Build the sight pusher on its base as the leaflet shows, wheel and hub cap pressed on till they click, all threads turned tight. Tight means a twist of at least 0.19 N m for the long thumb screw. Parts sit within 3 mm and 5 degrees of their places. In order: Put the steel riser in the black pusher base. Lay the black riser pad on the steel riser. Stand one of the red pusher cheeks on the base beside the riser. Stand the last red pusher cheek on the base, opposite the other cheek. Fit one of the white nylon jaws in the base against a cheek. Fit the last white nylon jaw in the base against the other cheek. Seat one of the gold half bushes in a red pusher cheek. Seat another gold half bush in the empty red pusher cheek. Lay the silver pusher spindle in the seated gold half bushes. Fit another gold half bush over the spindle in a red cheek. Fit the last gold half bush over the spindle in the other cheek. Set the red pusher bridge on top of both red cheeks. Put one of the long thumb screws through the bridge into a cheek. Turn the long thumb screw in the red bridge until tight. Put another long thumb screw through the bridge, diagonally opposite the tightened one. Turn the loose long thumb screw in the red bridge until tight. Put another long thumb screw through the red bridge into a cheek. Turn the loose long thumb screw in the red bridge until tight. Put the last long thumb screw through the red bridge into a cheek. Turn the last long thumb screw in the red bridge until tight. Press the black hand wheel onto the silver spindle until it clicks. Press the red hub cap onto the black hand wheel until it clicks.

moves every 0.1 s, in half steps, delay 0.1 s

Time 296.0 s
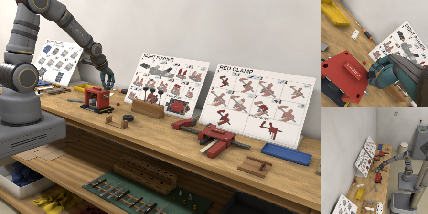C516 R439575578500600500553500585015t509525604i521551605m506554606e390485500

R502500499499532502500
R505500497499534502500t513527488
R505500497500534500500
R502498499500536500500
R502498499500536500500t514527488i496486494
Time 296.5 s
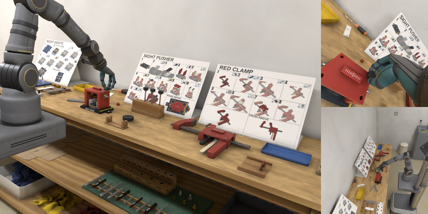C516 R439575578499600500569501572015t509526604i521552605m505554605e387485502

R504498499500534500500
R504498499500524500500
Rt516527488
Ri497484494m500487494
hold
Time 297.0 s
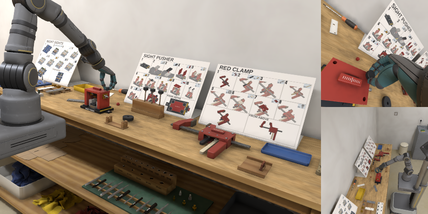C516 R439575577500600500582501557014t510525604i520553605m504551604e385486504

hold
Rt508515495i498491497m500494497
Rt499500500i499500500m499500500
Rt500499500i499501500m500501500
Rt501499500i499502500m500502500
Rt502499500i500502500m500502500
Rt501498500i500503500m500503500
